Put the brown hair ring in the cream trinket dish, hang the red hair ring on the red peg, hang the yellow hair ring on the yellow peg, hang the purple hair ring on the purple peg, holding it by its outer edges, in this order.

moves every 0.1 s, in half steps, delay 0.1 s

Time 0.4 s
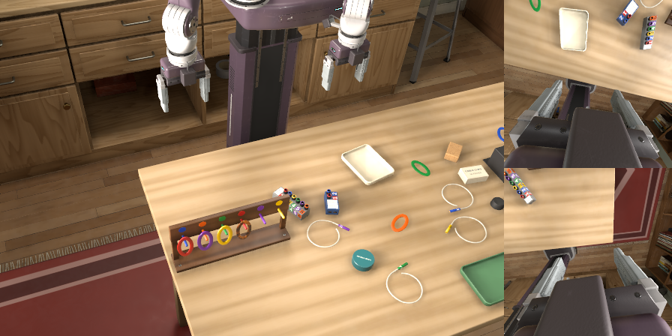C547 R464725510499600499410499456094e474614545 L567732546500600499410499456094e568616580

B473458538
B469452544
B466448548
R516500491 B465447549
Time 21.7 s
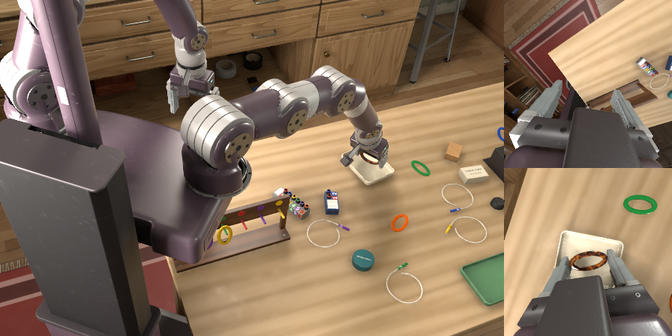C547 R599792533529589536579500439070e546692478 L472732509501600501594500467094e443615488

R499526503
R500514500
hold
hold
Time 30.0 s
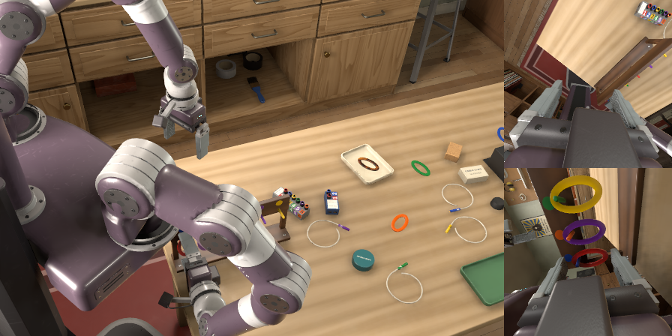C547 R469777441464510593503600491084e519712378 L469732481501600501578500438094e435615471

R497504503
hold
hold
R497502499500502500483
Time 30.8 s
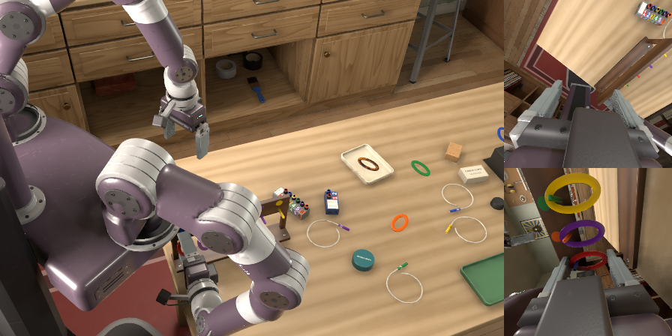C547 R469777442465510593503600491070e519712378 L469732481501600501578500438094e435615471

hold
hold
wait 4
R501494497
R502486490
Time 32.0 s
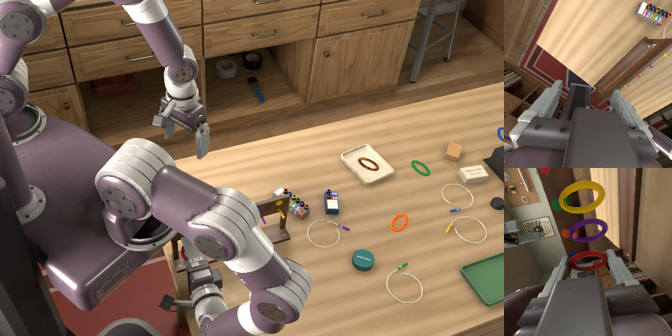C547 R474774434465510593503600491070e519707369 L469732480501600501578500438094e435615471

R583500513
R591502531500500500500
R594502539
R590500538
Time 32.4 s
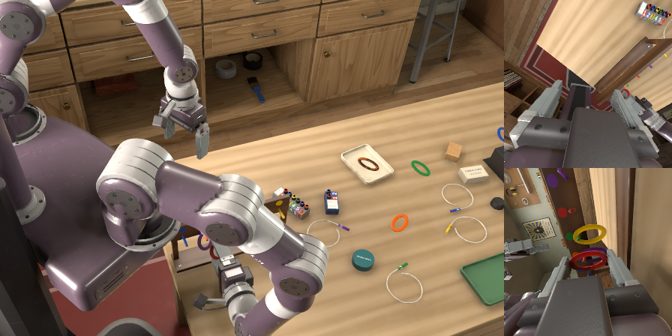C547 R494773439463510592503599490070e527702383 L469732481501600501578500438094e435615471

R576502536
R559502532
R534502529
R512504523
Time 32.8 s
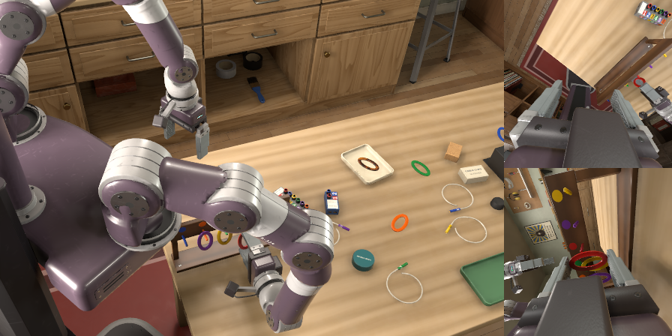C547 R506773447464510593503599490070e530701392 L469732481501600501578500438094e435615471

R501504513
hold
hold
R495502509
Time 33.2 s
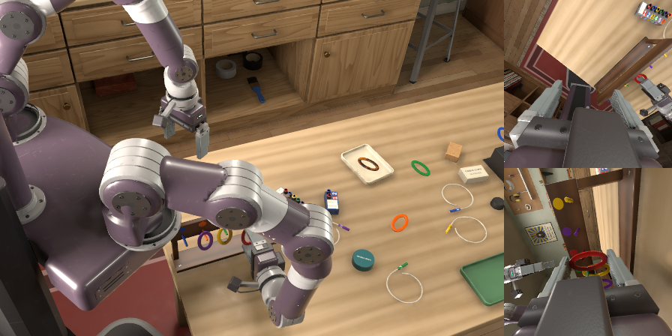C547 R507774448464510593503600491070e530701394 L469732481501600501578500438094e435615471

R491504519
R486506530
R483510533
R488514524
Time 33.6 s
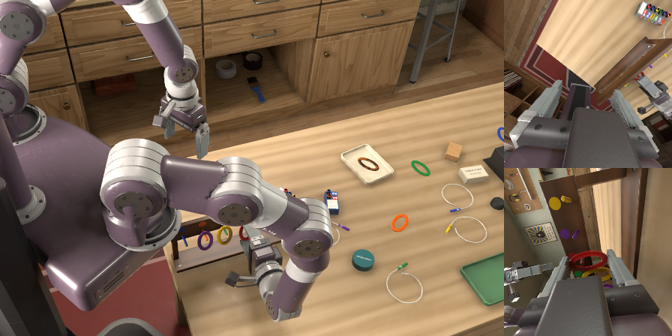C547 R505775454464510593503600491070e529702400 L469732481501600501578500438094e435615471

R494516511
R496512502
hold
R499502498499500498500
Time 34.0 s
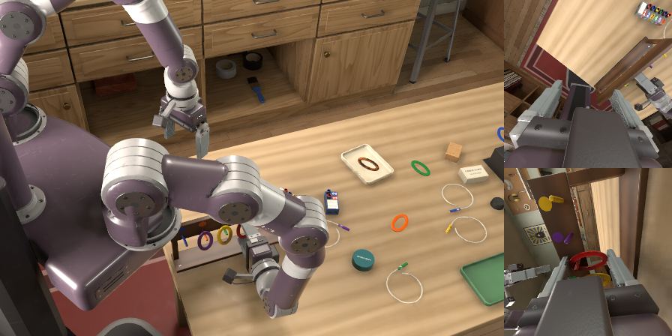C547 R504777455464510593503600491070e528704401 L469732480501600501578500438094e435615470

hold
R498502501500500500514
hold
hold
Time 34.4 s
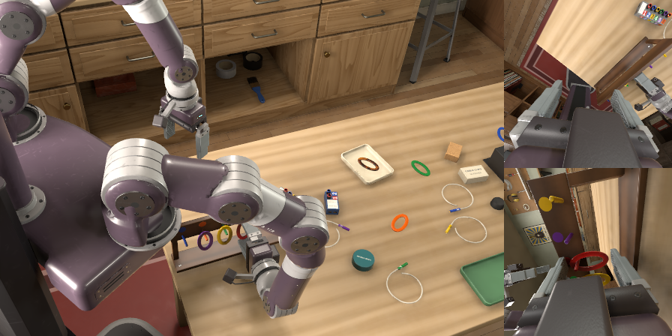C547 R504777455464510593503600491084e528704401 L469732481501600501578500438094e435615471

hold
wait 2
R501498491
R504496483
R509490470
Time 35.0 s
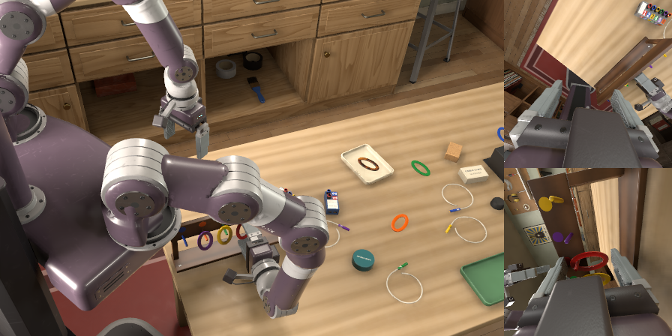C547 R505776454465510593503599491084e529703399 L469732481501600501578500438094e435615471

R509484459
R483484455
R453490459
R440502480
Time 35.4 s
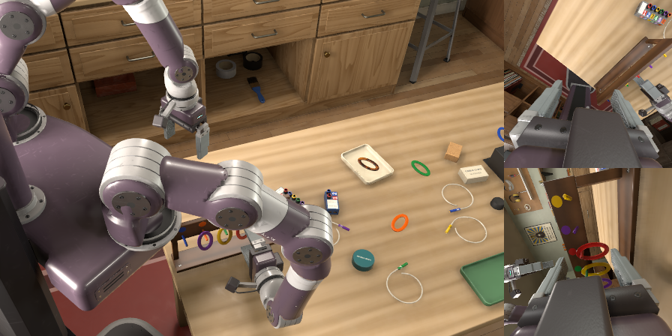C547 R503773446465510593503599490084e529701389 L469732481501600501578500438094e435615471

R443512504502498499500
R458518524
R474516532
R486514528
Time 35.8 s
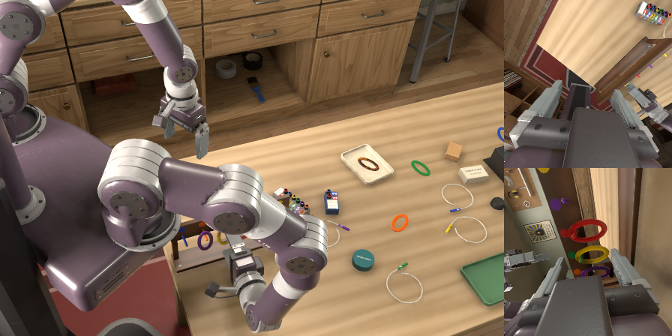C547 R494776447464509593504600491084e527705393 L469732481501600501578500438094e435615471

R491510519
R493504509
R494502502
hold
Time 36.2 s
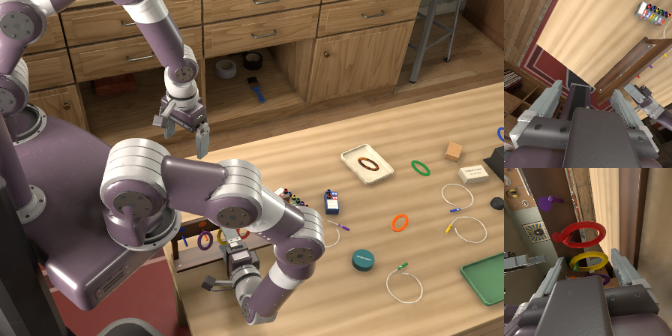C547 R492777451464509593504600491084e527706397 L469732481501600501578500438094e435615471

hold
R498502501499500498483
hold
R498502501500500500500
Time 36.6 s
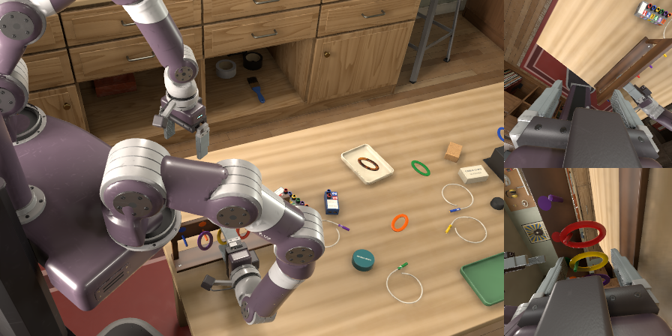C547 R492777451464510593504600491070e527706397 L469732481501600501578500438094e435615471

hold
hold
R497500499500500500496
hold
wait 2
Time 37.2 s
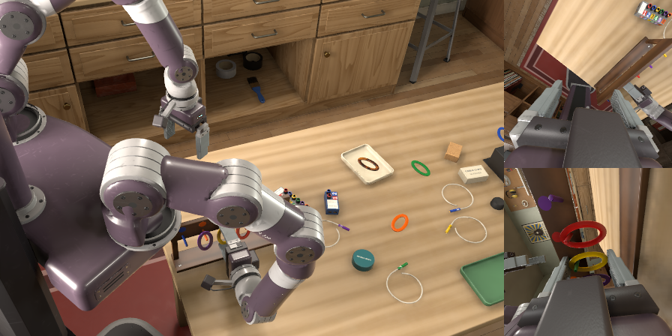C547 R492777451464510593504600491070e527706397 L469732481501600501578500438094e435615471

R500494496
R502486490
R510484472
R521488457
R544494464
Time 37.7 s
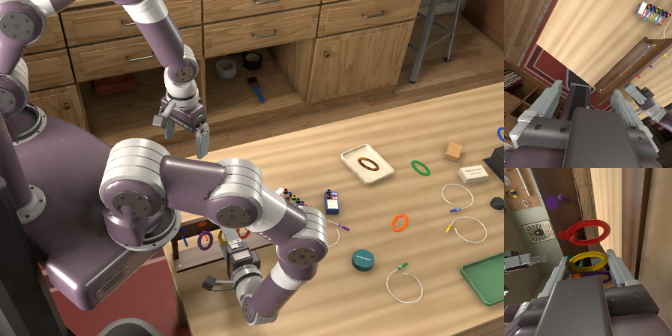C547 R494774447465510593504599491070e528702390 L469732481501600501578500438094e435615471

R567498485
R584500510
R590502529
R593502537
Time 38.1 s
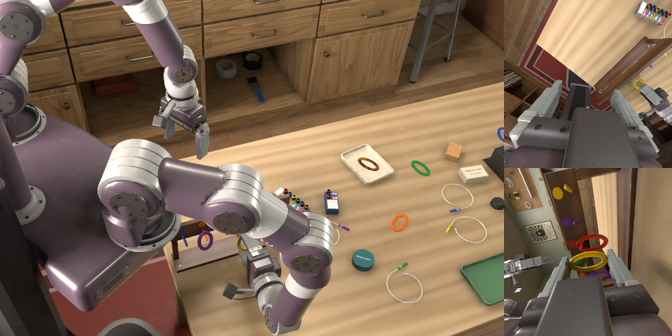C547 R509773445463510592504600491070e530700392 L469732480501600501578500438094e435615471

R589502537
R577502535
R559502532
R534504529
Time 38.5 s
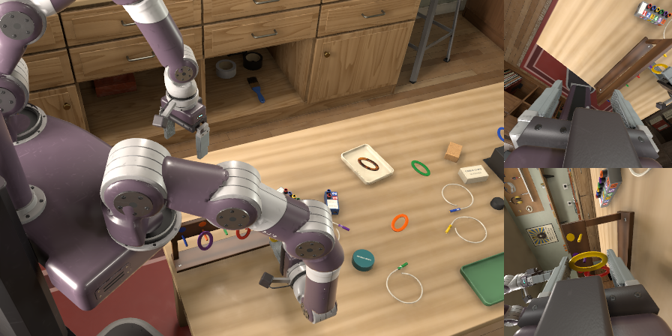C547 R527773453463510592504600491070e530703399 L469732481501600501578500438094e435615471

R510504524498502501500
R502502514
hold
hold
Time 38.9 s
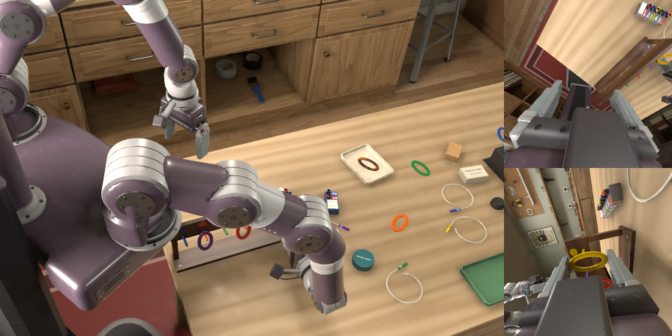C547 R530773457464510593503599490070e530704401 L469732481501600501578500438094e435615471

R497502499
R496502502
R493504509
R491504519
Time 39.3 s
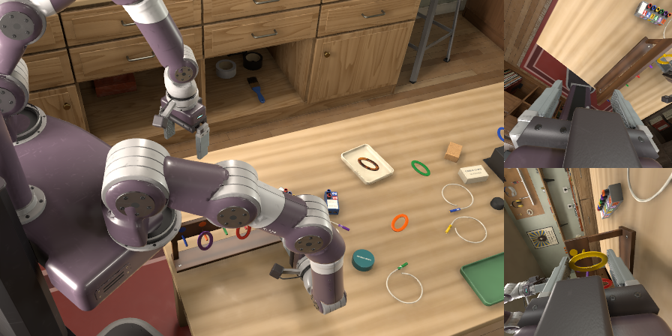C547 R530773458464510593503599490070e530704402 L469732481501600501578500438094e435615471

R484508530501500497500
R482512536
R487516525
R492516512500502500500
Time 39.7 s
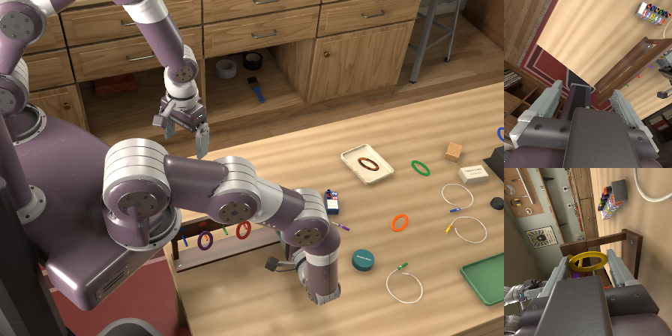C547 R527775464464510593504599491070e528706407 L469732481501600501578500438094e435615471

R496512502
hold
hold
hold
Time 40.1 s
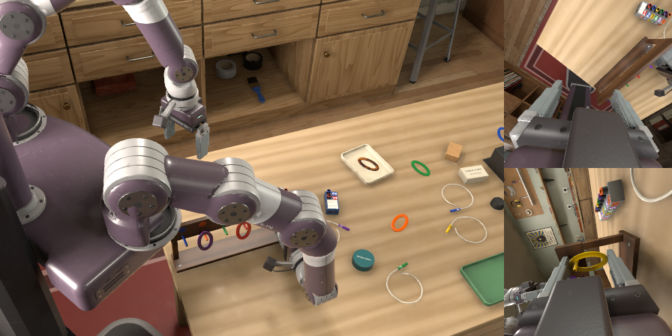C547 R527777465465510593504600491070e528707407 L469732481501600501578500438094e435615470

R498502501500500500514
hold
hold
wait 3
R501498491
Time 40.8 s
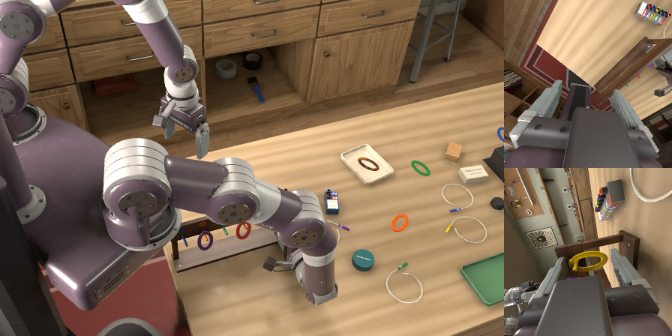C547 R527777465465510593504600491084e528707407 L469732481501600501578500438094e435615471

R505494481
R510488466
R507482454
R475484450
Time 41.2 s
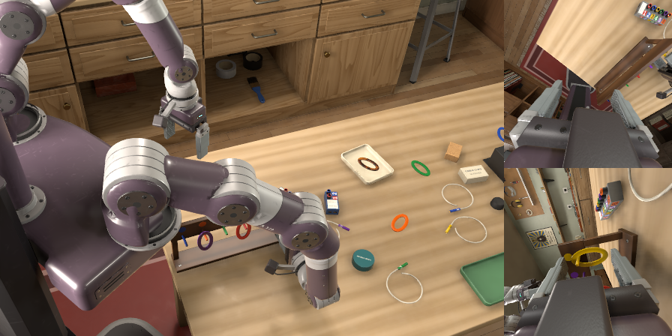C547 R529775459465510593504599491084e529704402 L469732481501600501578500438094e435615471

R437490453
R413496458
R404498462
R402500463
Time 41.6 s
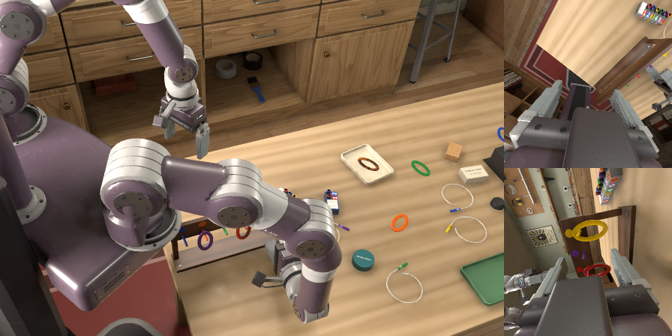C547 R516773449465510593504599491084e530700394 L469732481501600501578500438094e435615471

R401500461e499498455 Le497494497
R400500462
R401500465
R412504481
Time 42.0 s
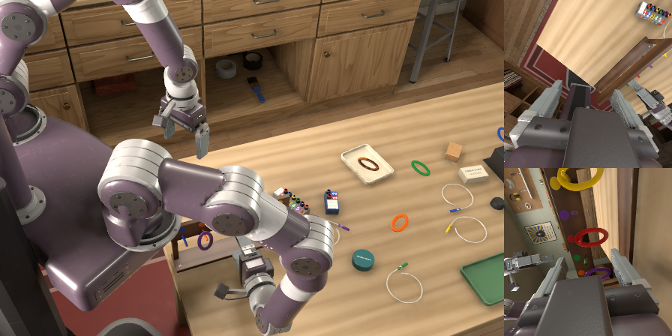C547 R495773441466510593504599491084e528702383 L469732481501600501578500438094e435615471

R423512497500496500500
R447518518
R470518532
R483516531
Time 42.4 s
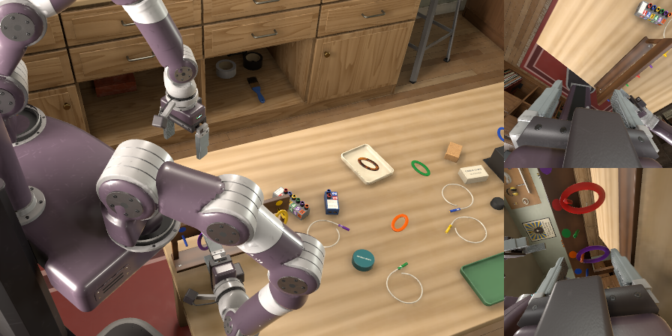C547 R482775442464510593504600491084e525707385 L469732480501600501578500438094e435615471

R488510524
R492506512
hold
hold
